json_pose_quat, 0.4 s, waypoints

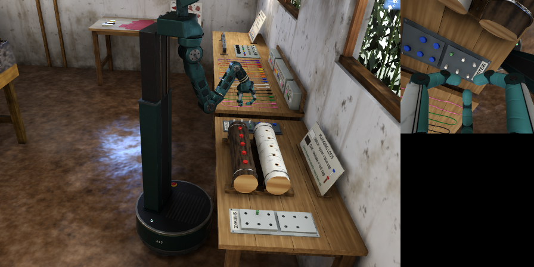R 356 214 179, 0 0 -100, -98 -22 0, 26, tips 0 -22 136, 19 11 136, -19 11 136. Base. Camera 616 -1620 1063, -23 82 -51, 95 30 5
{"arm": {"position": [0.356, 0.214, 0.179], "rotation": [0.001, 0.780, -0.626, 0.002], "gripper": 0.026, "thumb": [0.000, -0.022, 0.136], "index": [0.019, 0.011, 0.136], "middle": [-0.019, 0.011, 0.136]}, "base": [0.000, 0.000, 0.000]}

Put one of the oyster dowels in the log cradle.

{"arm": {"position": [0.356, 0.213, 0.179], "thumb": [0.000, -0.021, 0.136], "index": [0.018, 0.011, 0.136]}, "base": [0.000, 0.000, 0.081]}
